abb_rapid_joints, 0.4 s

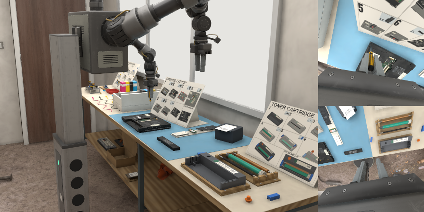R joints 128 40 -123 123 -69 20 -12, 449 -291 1242, 0 0 -100, -1 -100 0, 30. L joints 91 37 -140 69 -42 16 -40, 568 451 958, 0 0 -100, 19 -98 0, 14. Torso joints 932. Base. Camera -498 -1609 1457, 47 85 -24, 88 -48 0
T_ROB_R: MoveAbsJ [127.8,40.2,-123.2,122.9,-68.9,19.7,-11.7], vmax, fine, tool0;
T_ROB_R: g_MoveTo 29.9;
T_ROB_L: MoveAbsJ [90.6,36.9,-140.4,69.0,-42.1,16.4,-39.7], vmax, fine, tool0;
T_ROB_L: g_MoveTo 13.6;
Set_torso [932.0];
Set_base [0.0,0.0,0.0];

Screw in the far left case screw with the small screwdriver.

T_ROB_R: MoveAbsJ [127.8,40.1,-123.2,122.7,-68.9,19.8,-11.8], vmax, fine, tool0;
T_ROB_L: MoveAbsJ [92.8,34.9,-148.8,70.3,-34.6,18.8,-83.1], vmax, fine, tool0;
T_ROB_L: g_MoveTo 0.0;
